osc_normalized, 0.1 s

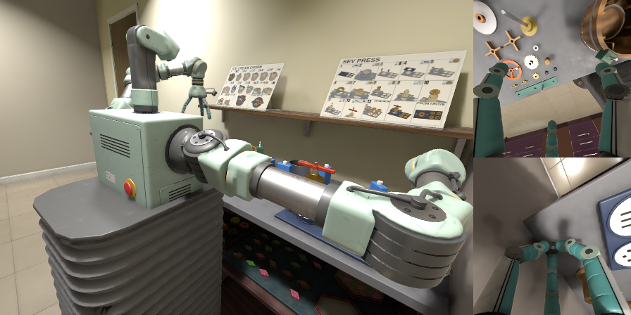R 288 -672 841, -2 -19 -98, 90 42 -10, 13, tips 0 -13 146, 13 8 146, -13 7 146. L 501 306 1095, 0 0 -100, 0 -100 0, 142, tips 0 82 147, 71 -41 147, -71 -41 147. Base. Camera -304 -548 1213, 77 57 -28, 60 -80 4

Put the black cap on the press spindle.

[0.057, 0.085, 0.100, 0.007, 0.016, 0.051, 1.00, 0.000, 0.000, 0.000, 0.000, 0.000, 0.000, 0.000, 0.000, 0.000, 0.000, 0.002, -0.001, 0.000, 0.000, 0.000, -1.00, 0.000, 0.000, 0.000, 0.000, 0.000, 0.000, 0.000, 0.000, 0.000, 0.000, 0.000, 0.000]
